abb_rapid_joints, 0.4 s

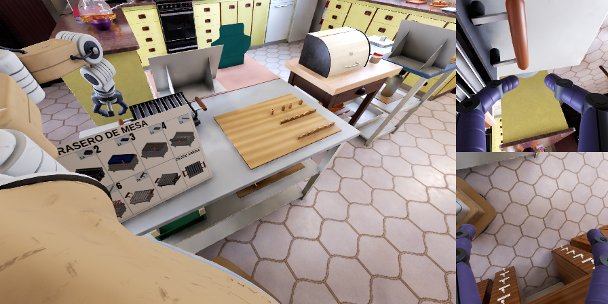R joints 37 127 15 138 -69 47 -162, 246 -375 434, 42 11 -90, 64 -74 21, 126, tips 0 -74 146, 0 74 147. L joints 91 81 -93 64 -75 -26 43, 304 772 173, 4 50 -87, -89 41 19, 29, tips 0 23 146, 0 -23 146. Torso joints 544. Base. Head 34 49. Camera 80 46 611, 54 37 -75, 56 -83 0
T_ROB_R: MoveAbsJ [37.0,127.3,15.3,137.5,-68.6,47.3,-162.3], vmax, fine, tool0;
T_ROB_R: g_MoveTo 126.1;
T_ROB_R: Set_thumb [0.0,-74.4,146.1];
T_ROB_R: Set_index [0.0,73.6,146.7];
T_ROB_L: MoveAbsJ [90.7,80.9,-93.0,63.9,-75.1,-26.2,42.8], vmax, fine, tool0;
T_ROB_L: g_MoveTo 29.2;
T_ROB_L: Set_thumb [0.0,22.7,146.0];
T_ROB_L: Set_index [0.0,-23.1,146.3];
Set_torso [544.1];
Set_base [0.0,0.0,0.0];
Set_head [34.4,48.7];

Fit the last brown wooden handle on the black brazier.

T_ROB_R: MoveAbsJ [36.9,127.3,15.3,137.4,-68.5,47.2,-162.3], vmax, fine, tool0;
T_ROB_L: MoveAbsJ [91.9,85.6,-91.4,76.0,-76.4,-34.1,49.5], vmax, fine, tool0;
T_ROB_L: g_MoveTo 29.9;
T_ROB_L: Set_thumb [0.0,23.7,146.2];
T_ROB_L: Set_index [0.0,-23.2,146.6];
Set_base [-0.2,0.1,0.0];
